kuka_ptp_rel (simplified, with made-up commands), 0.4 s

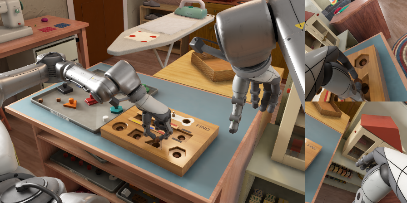R joints 90 92 -54 108 -87 85 -140, 529 -322 291, 0 0 -100, 100 0 0, 104, tips 9 -10 133, 25 112 135, 7 113 135, -11 113 131. L joints 73 44 -64 126 61 -64 39, 545 -44 63, 2 -5 -100, -50 87 -5, 1, tips 18 -38 122, 18 -65 124, 7 -47 75, -11 -45 66. Torso joints 543. Camera 33 -536 611, 61 61 -50, 71 -70 1

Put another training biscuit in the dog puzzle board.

L: PTP_REL {A1 -0.21, A2 0.31, A3 0.04, A4 0.10, A5 0.05, A6 0.14, A7 -0.25}
L: GRIP(0.0)
